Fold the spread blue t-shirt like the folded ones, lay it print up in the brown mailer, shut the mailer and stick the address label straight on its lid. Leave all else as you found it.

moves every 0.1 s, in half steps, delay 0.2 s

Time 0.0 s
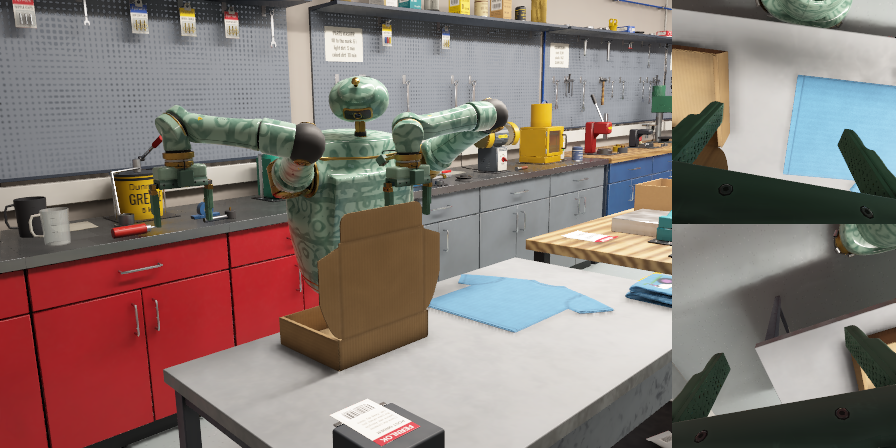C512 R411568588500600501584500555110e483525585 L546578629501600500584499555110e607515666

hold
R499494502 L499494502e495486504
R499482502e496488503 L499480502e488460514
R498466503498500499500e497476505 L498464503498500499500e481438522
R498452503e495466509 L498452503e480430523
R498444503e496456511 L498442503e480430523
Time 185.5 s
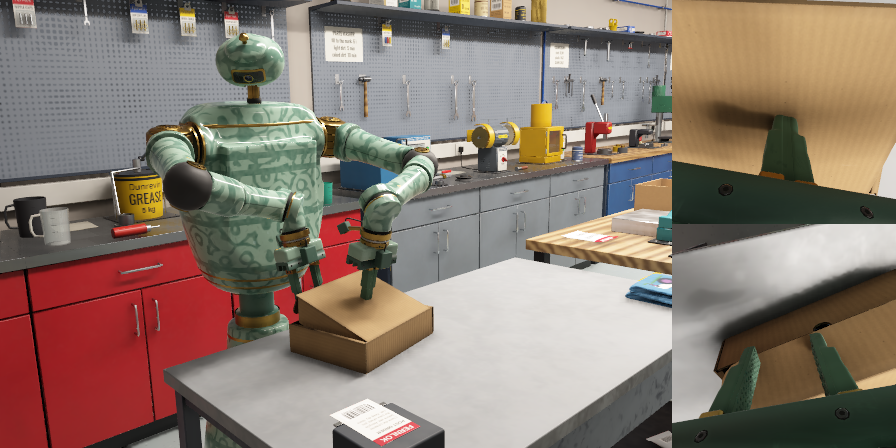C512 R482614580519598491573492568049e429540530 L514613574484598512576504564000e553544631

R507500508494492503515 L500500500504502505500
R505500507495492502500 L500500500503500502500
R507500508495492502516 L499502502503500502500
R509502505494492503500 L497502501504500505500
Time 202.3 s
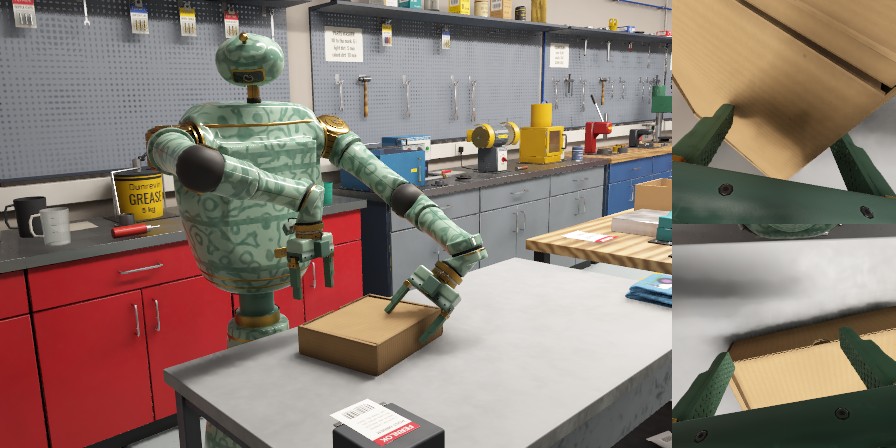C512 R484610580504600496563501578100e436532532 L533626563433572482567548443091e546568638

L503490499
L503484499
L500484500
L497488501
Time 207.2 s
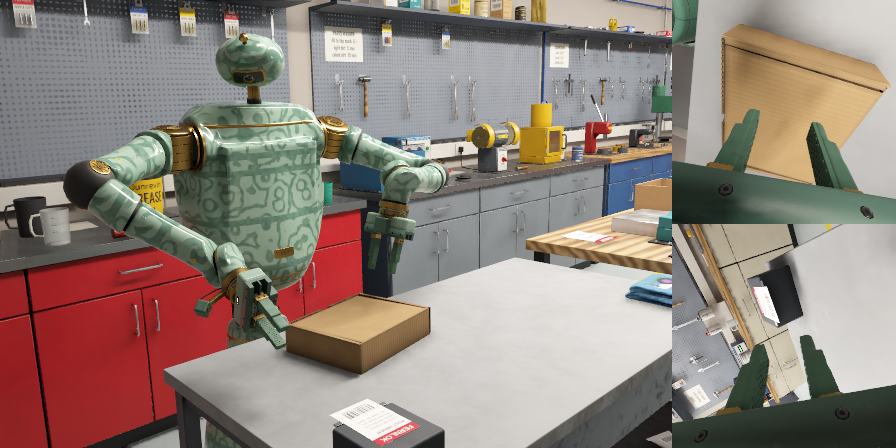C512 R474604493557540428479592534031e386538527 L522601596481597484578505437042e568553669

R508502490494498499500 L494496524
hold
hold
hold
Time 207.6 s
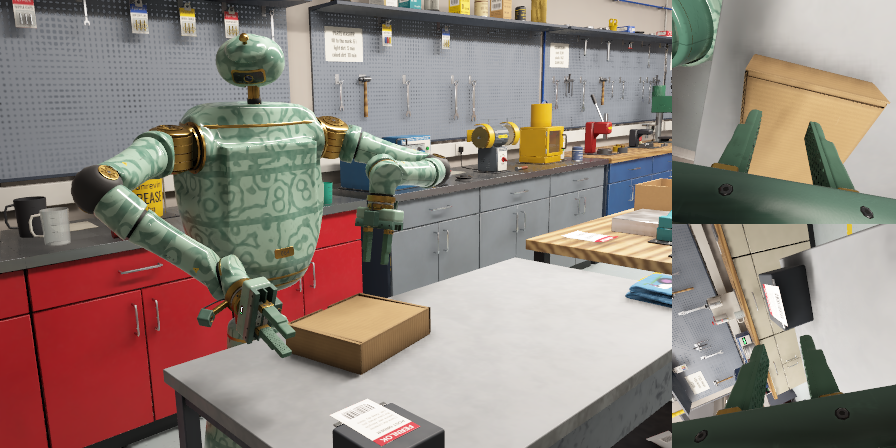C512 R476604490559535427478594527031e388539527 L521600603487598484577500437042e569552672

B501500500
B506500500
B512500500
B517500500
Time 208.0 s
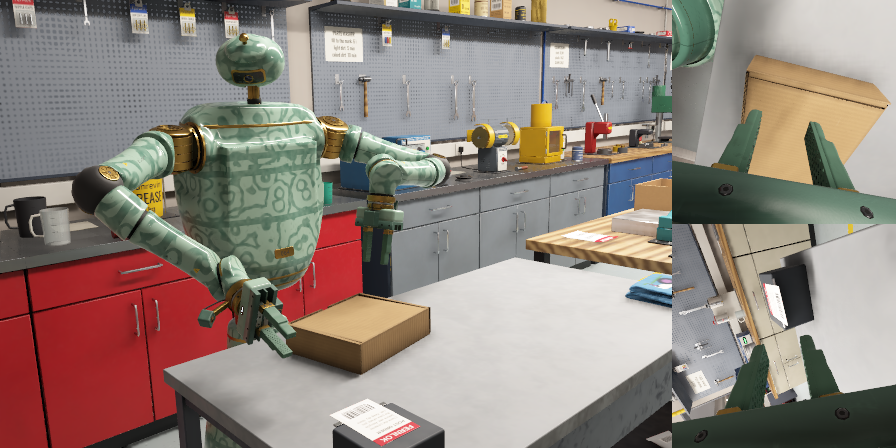C512 R477604490559535427478594527031e389540527 L521600603487598484577500436042e569552671

B521500500
B523500500
B523500500
B522500500
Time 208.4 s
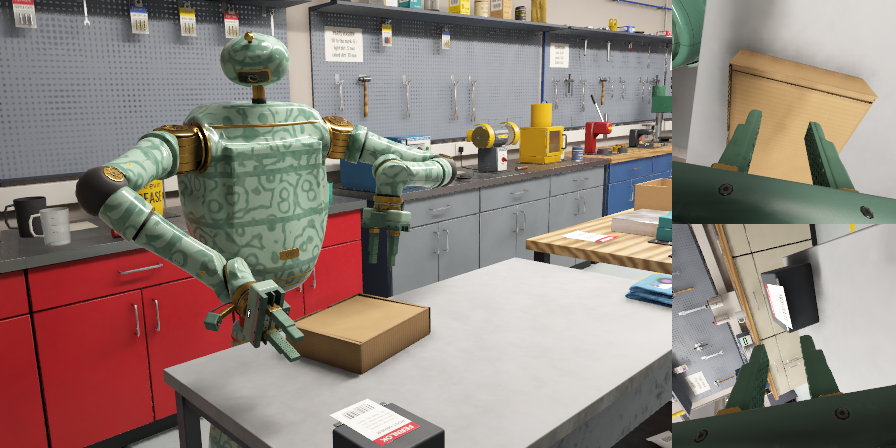C512 R482604484559535427478594527031e395540520 L526600597487598484577500436042e575552664

B518500500
B512500500
B506500500
hold
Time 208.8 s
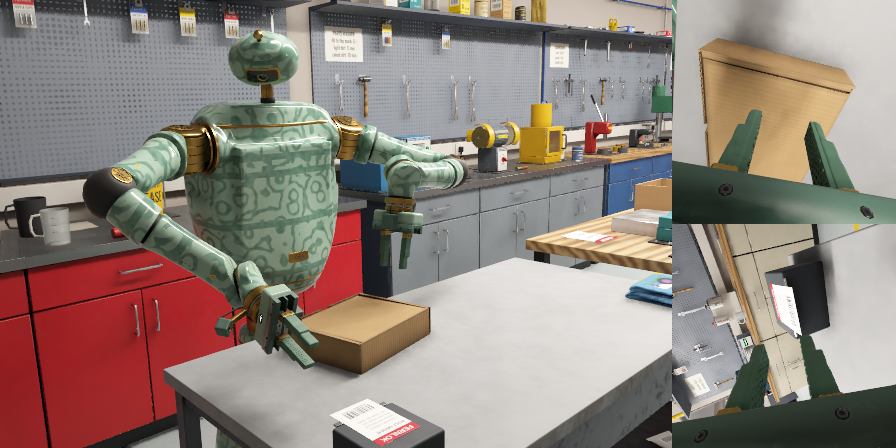C512 R487605477559535427478594527031e399540515 L531600591487598484577500436042e579552659

L498498503
hold
hold
hold
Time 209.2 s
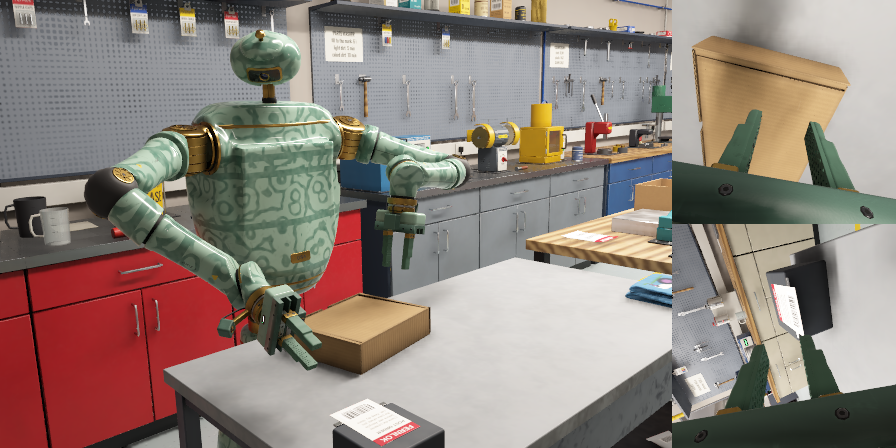C512 R488604477559535427478594527031e400540514 L532600590487598484577500436042e580552658

hold
R502506497497500498500
R508514490494500494497
R512520486491500491500
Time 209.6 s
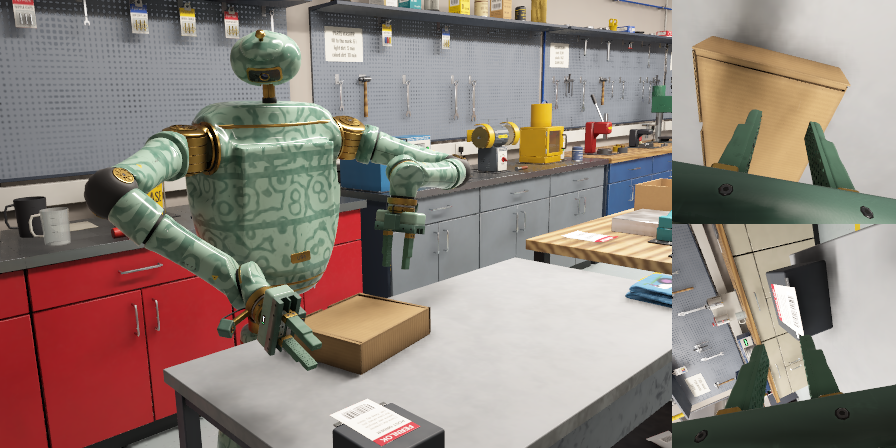C512 R488604476559534427478594527031e400540514 L532600590487598484577500436042e580552658

R514524483488500489500
R517528482486500488500
R518528480484500487497
R523526476484500487500
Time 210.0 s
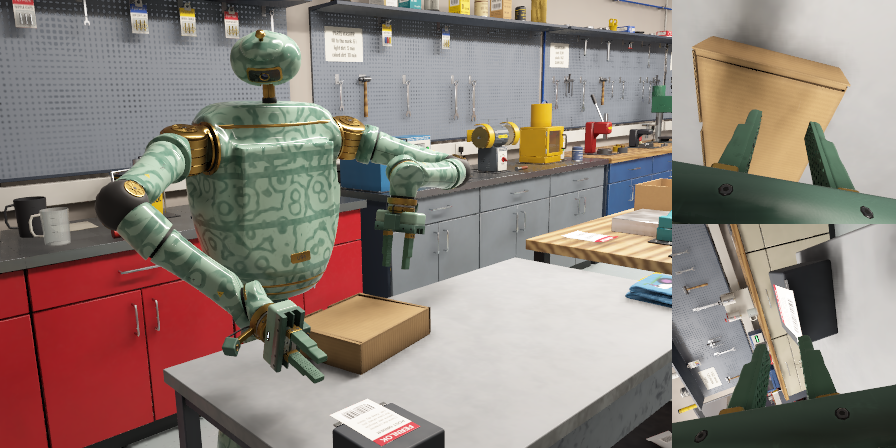C512 R491610472561523424486597518028e405548515 L532600590487598484577500436042e580552658

R524526472484500487500
R524524472484500487500e548542517
R522522473485500490497e549538518
R519514478489502491500
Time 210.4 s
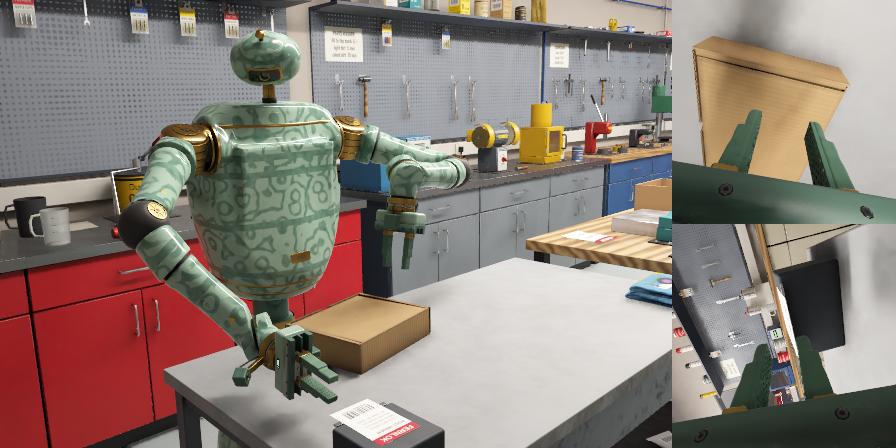C512 R496615467563510423494600508025e412555517 L532600590487598484577500436042e580552658

R513508484492502493500
R505504491
R502500497498500499500
hold
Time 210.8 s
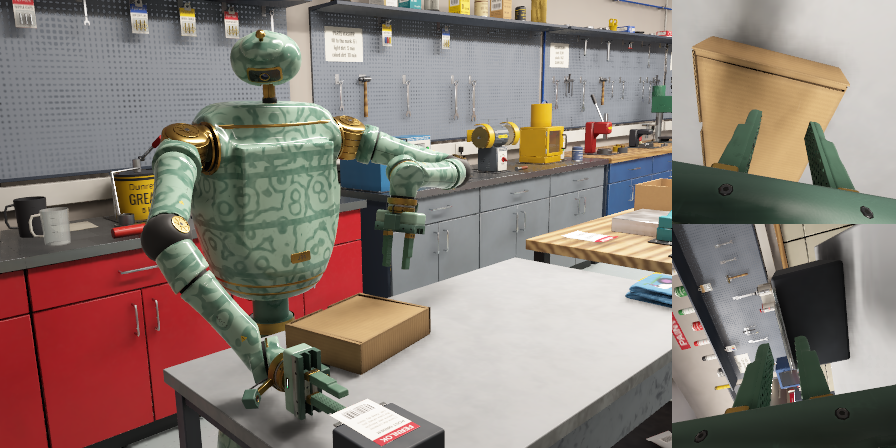C512 R499618463563500422500600500022e421563521 L532600590487598484577500436042e580552658

hold
R505498496500500500497
R509496489
R514496483
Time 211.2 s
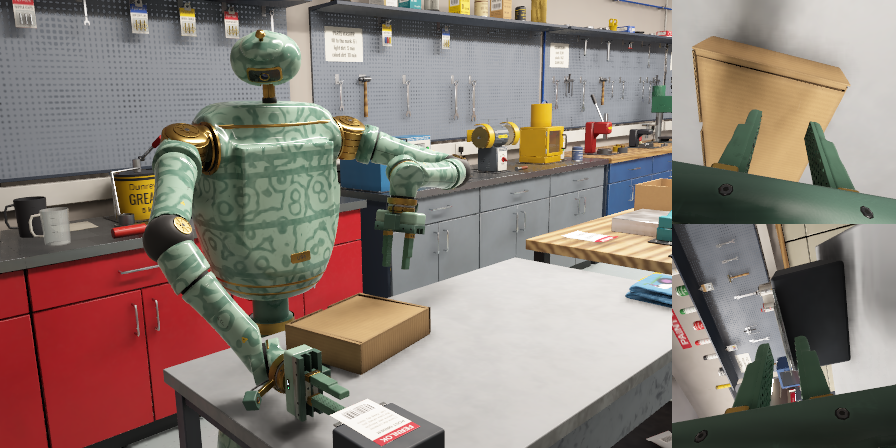C512 R500618462563500422500600500019e421563521 L532600590487598484577500436042e580552658

R517498482500500500494
R514498483
R511498488
hold
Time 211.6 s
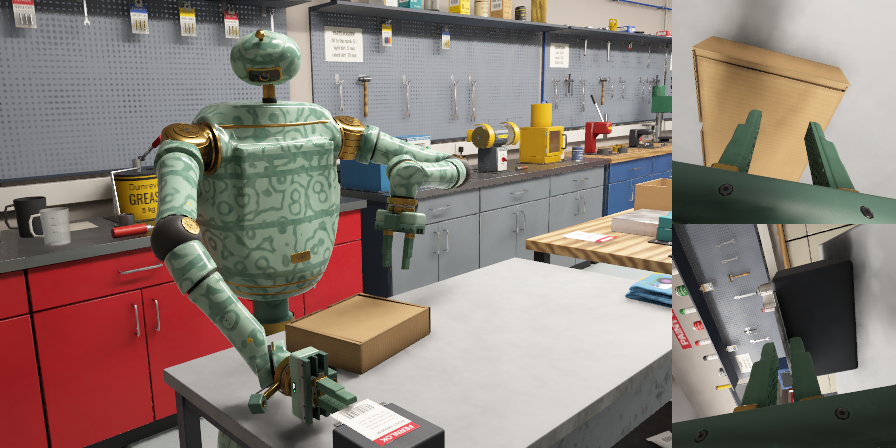C512 R503618458563499422500600500013e425564522 L532600590487598484577500436042e580552658

R501500498
R500500500
R500500500500500500495
hold
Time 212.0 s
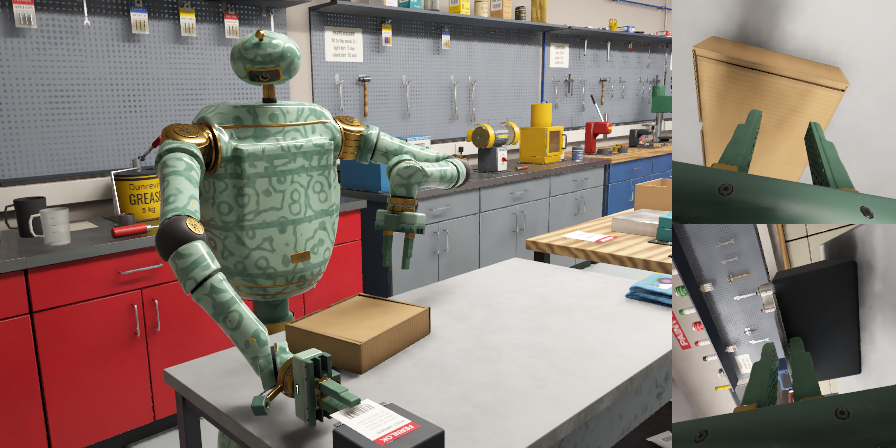C512 R503618457563500422500600500013e426564522 L532600590487598484577500436042e580552658

R499498502
hold
hold
hold
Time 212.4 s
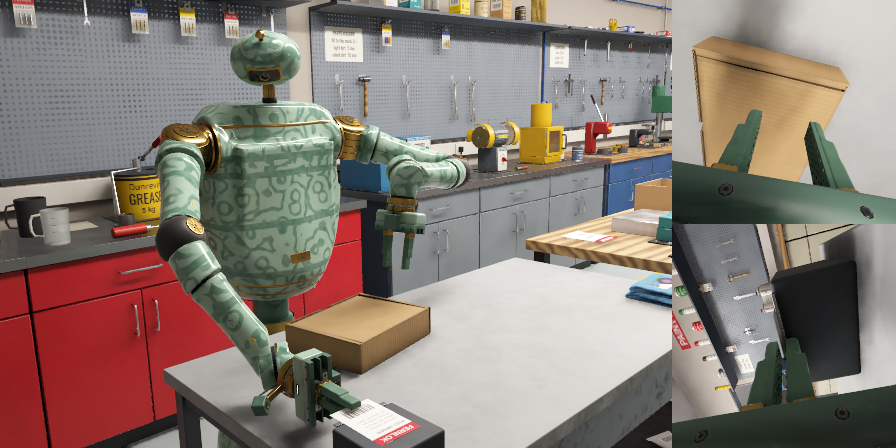C512 R503618457563500422500600500006e426564522 L532600590487598484577500436042e580552658

R500498500500500500494
hold
hold
hold
hold
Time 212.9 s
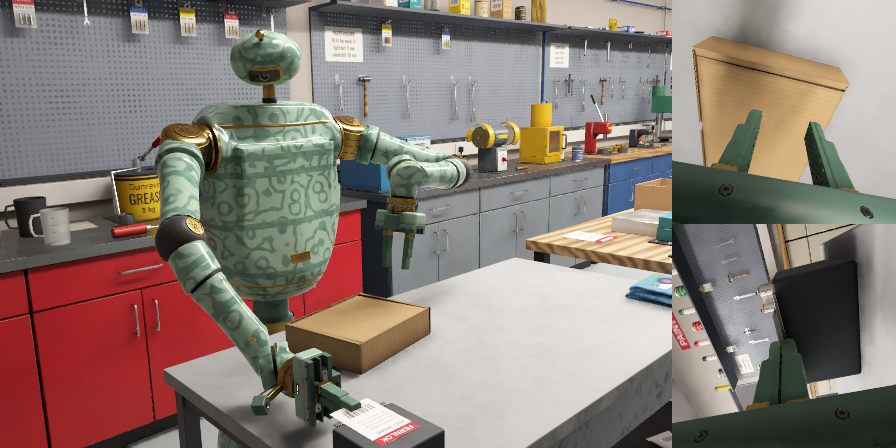C512 R503618457563500422500600500000e426564522 L532600590487598484577500436042e580552658

hold
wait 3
R499496502
R499492502
R498490503
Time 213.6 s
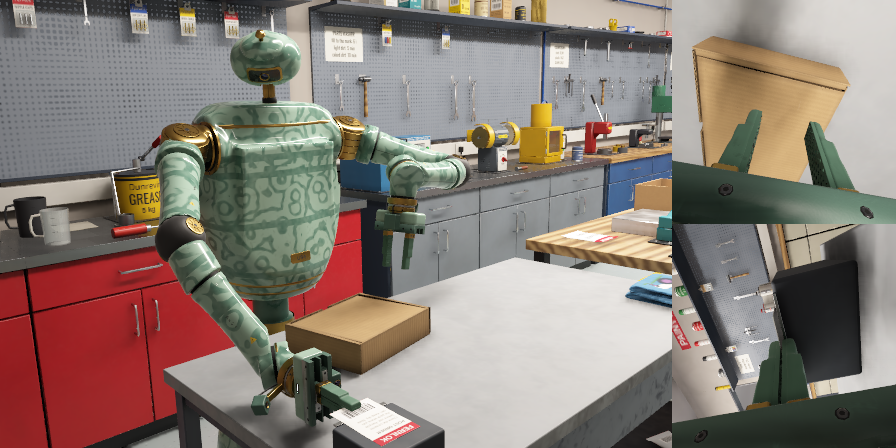C512 R503618457563500422500600500000e426564522 L532600590487598484577500436042e580552658

R498488503
R496488503
R496488503
R498488503
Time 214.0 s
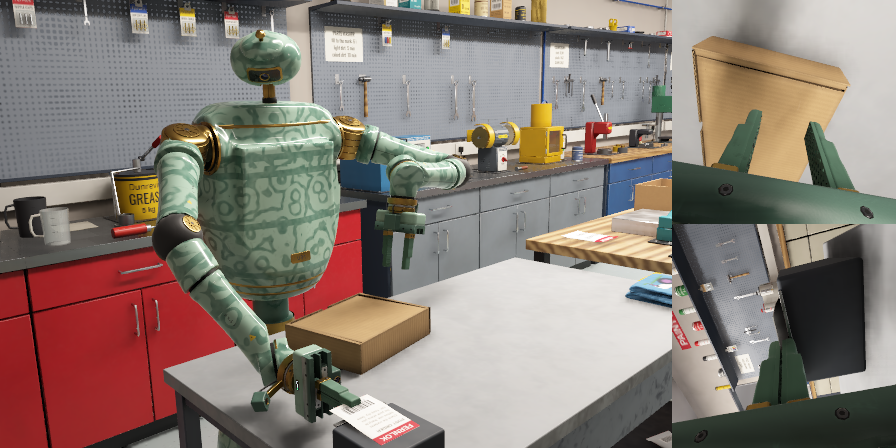C512 R503616458563500422500600500000e424562521 L532600590487598484577500436042e580552658

R499488502
R497488501
R496488503
hold
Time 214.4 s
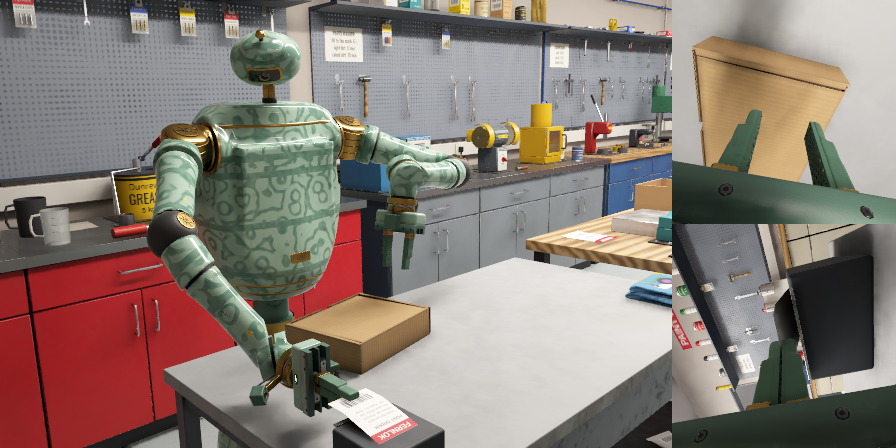C512 R503613458563500422500600500000e422560519 L532600590487598484577500436042e580552658

hold
hold
R498486503
R496470507500498500500e484472487
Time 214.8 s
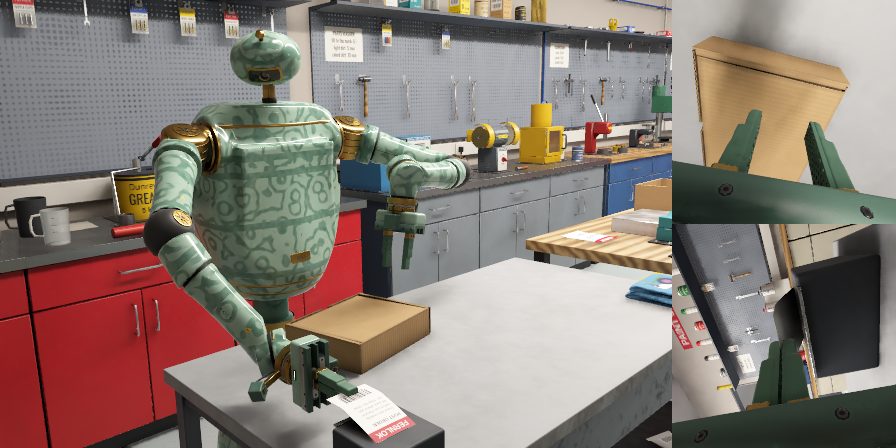C512 R503612459563500422500600500000e422560519 L532600590487598484577500436042e580552658

R490458513500494500500
R487454523500490500500
R488462530502482501500
R491470536501474503500
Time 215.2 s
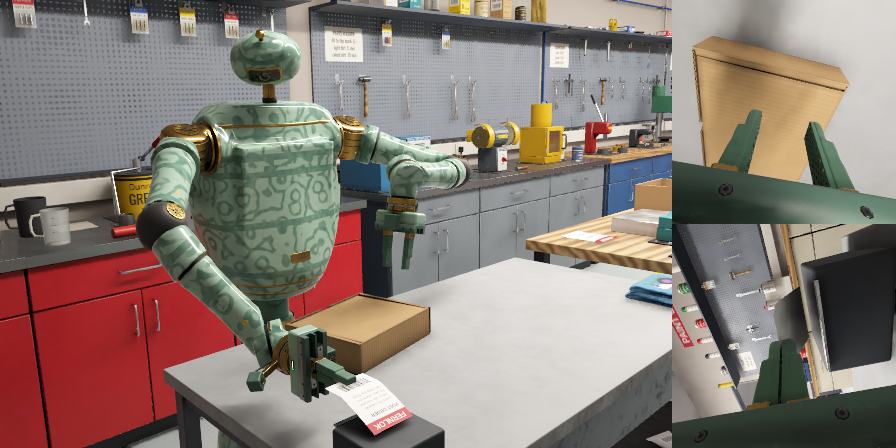C512 R501606461565500424500600500000e416553516 L532600590487598484577500436042e580552658

R489476544501470503500
R486478554501468503500
R486482563503468502500
R485484567503468502500e449480501
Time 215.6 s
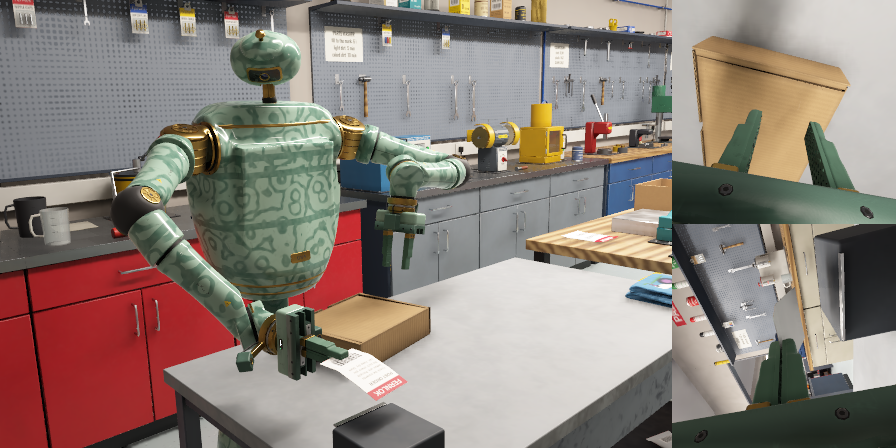C512 R499600469577502437498600501000e406546514 L532600590487598484577500436042e580552658

R487486568501468503500e446492507
R487490568501468503500
R492494564501468503500
R495496559501468503500
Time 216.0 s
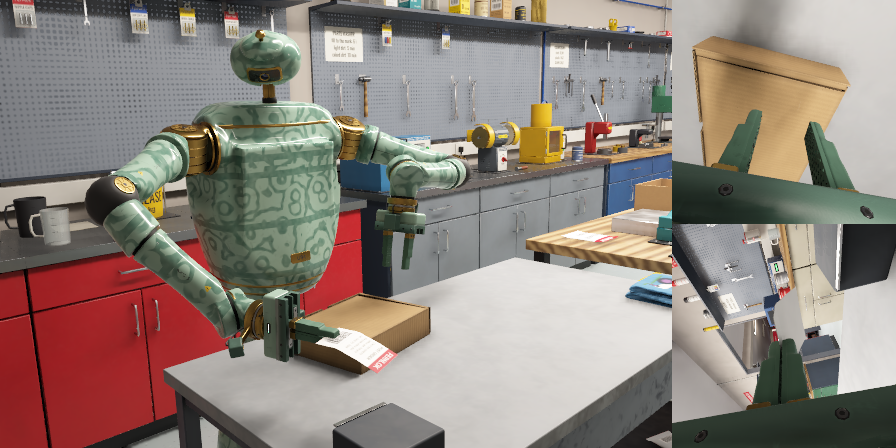C512 R497596483589505456496600502000e396543515 L532600590487598484577500436042e580552658

R498498561501466503500e479494504
R499500564500466504500
R499500568500468504500
R502498570499468502500e492498502
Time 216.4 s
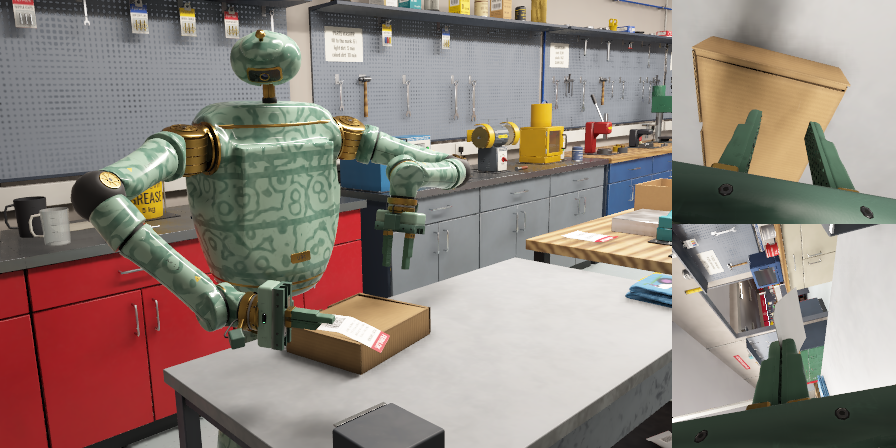C512 R496596496597507477493600501000e391541516 L532600590487598484577500436042e580551658

R504500571501468503500
R502500570501468503500e498496499
R502500570500468504500e504498497
R503500568500468504500
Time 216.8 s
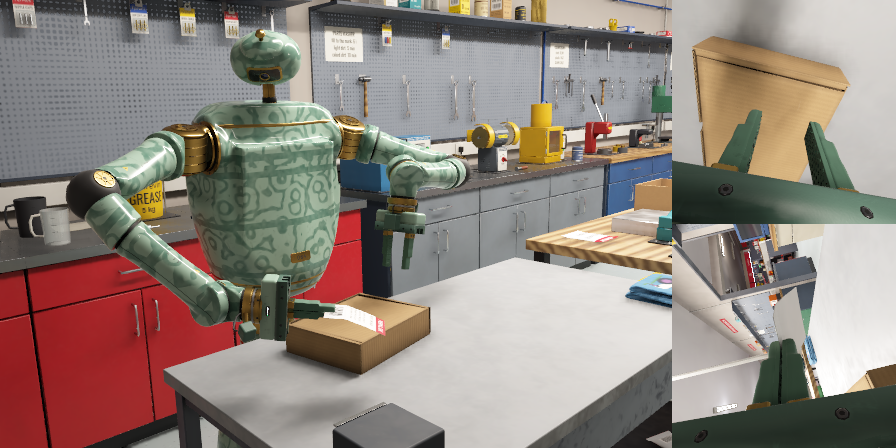C512 R497595509600509497491600500000e391540516 L532600590487598484577500436042e580551658

R506500567501468503500
R505500565501468503500e519496495
R505502565498470503500
R503502564498470503500e524496495
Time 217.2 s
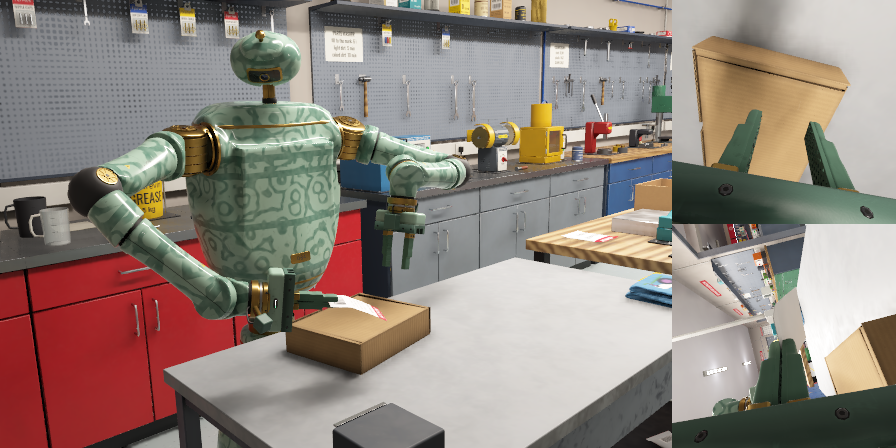C512 R498595525597511522489599497000e393539515 L532600590487598484577500436042e580552658

R505502565498468503500e529498493
R506506563498468503500
R505508560498470503500
R505508560496470503500
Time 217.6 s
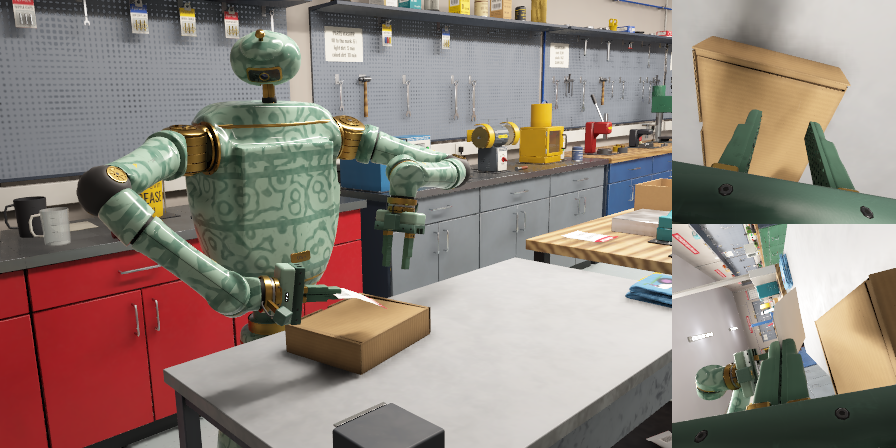C512 R499596537590514541488599494000e397539514 L532600590487598484577500436042e580552658

R505508560495470504500
R507508557498470503500
R508510552498470503500
R506510547498472503500
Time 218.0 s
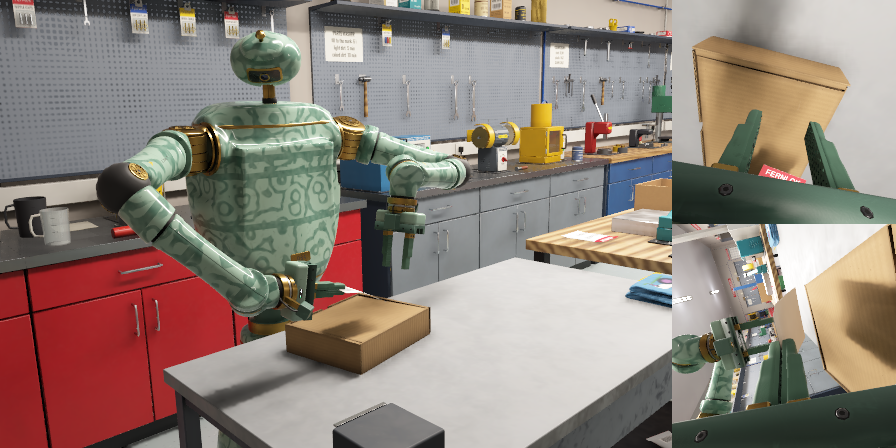C512 R501598552577517561487598488000e410537512 L532600590487598484577500436042e580552658

R505508537498478503500
R503506527499486502500
R503502515499492502500
hold
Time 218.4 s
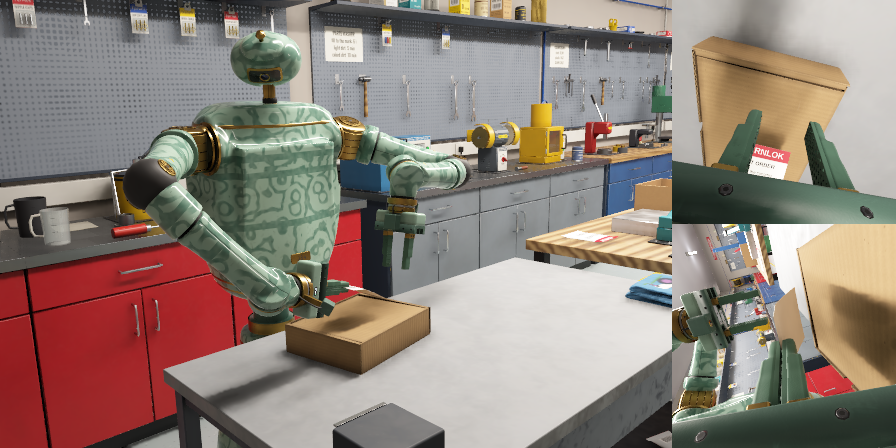C512 R502600560564520574487598485000e420536512 L532600590487598484577500436042e580552658

hold
hold
R501500503497500501500
R504502505496500503500 L496500503500500500497
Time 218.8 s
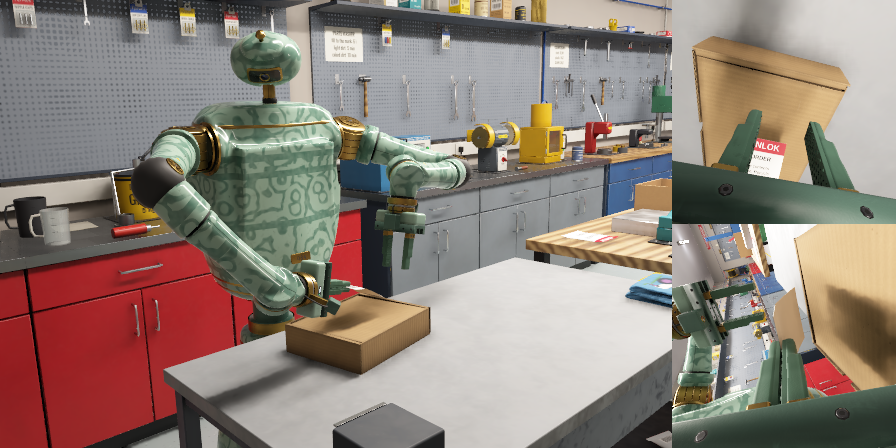C512 R503600562562520576487598485000e421536512 L532600590487598484577500436042e580552658

R507502508494500503500 L494500503501500498500
R509502509493500505500 L493500505
R509502509492500507500 L491502504501500498500
R509504509491498509500 L488504505504500497494
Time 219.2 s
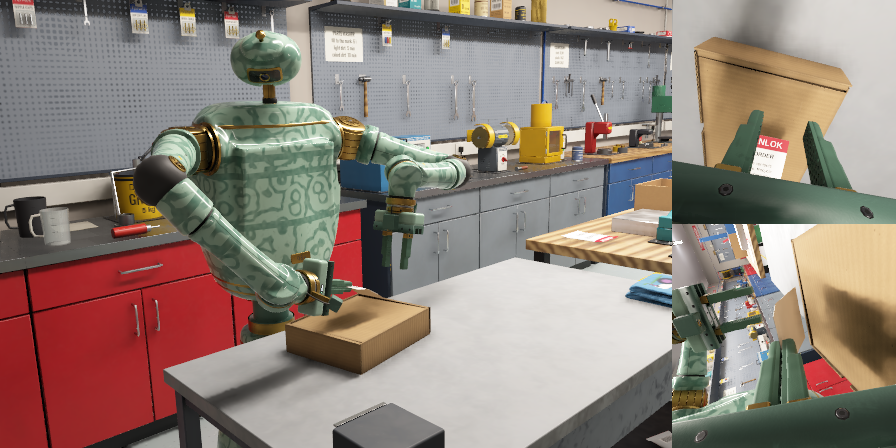C512 R504601563562524575485597481000e422535512 L531600591488598485577500436039e580552658

R507506508489498508500 L486506501504500497500
R507508508490500506500 L485508498502500497495
R505512507492500507500 L482510495502500497500
R505516507493500505500 L482510492505500496492
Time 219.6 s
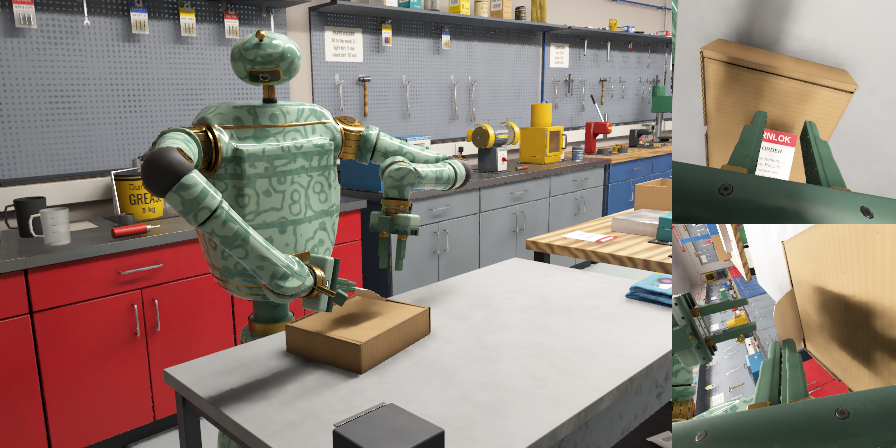C512 R506602564560532574480595474000e426531512 L529601591489598486577500437028e580552656

R503520504493500505500 L484514484505500496500
R499520502494500506500 L482520479505500496493
R495518497495500504500 L480524475505500496500
R493516492495500504500 L480526475506500494497
